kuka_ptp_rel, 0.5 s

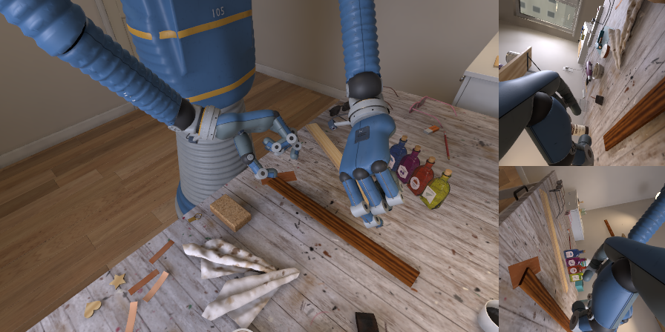R joints 106 44 18 124 -57 53 -84, 608 -212 122, 78 6 -62, 16 94 30, 33, tips 29 34 182, 29 115 184, 11 70 120, -18 65 106. L joints 98 -14 23 60 -48 23 -35, 879 -201 124, 69 -12 -72, -7 97 -23, 32, tips 29 -35 181, 29 -115 183, 10 -70 120, -18 -65 107. Torso joints 323. Camera 931 -667 623, -53 52 -67, 72 69 -4

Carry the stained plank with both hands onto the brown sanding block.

R: PTP_REL {A1 -0.26, A2 -8.92, A3 -1.85, A4 -1.20, A5 8.83, A6 0.80, A7 -8.88}
R: GRIP(32.4)
R: SET_thumb({thumb_x 0.0, thumb_y 1.0, thumb_z -0.8})
L: PTP_REL {A1 -4.36, A2 -1.14, A3 1.61, A4 -5.05, A5 1.81, A6 -5.06, A7 -14.87}
L: GRIP(31.7)
